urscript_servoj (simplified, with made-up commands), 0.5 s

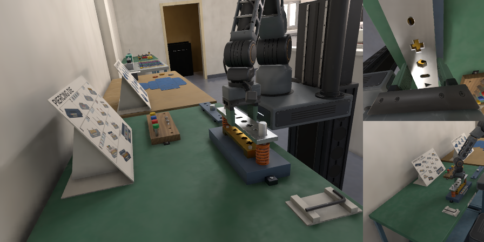R joints -45 19 125 0 36 135, 316 255 116, 0 0 -100, 100 1 0, 56. Torso joints 569. Base. Camera 592 870 371, -14 -93 -34, -98 19 -11
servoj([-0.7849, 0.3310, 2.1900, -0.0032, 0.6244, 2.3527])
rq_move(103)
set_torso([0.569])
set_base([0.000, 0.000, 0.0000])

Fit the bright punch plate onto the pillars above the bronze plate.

servoj([-0.7863, 0.3496, 2.1927, -0.0050, 0.6033, 2.3544])
rq_move(131)
set_base([0.000, 0.000, 0.0004])
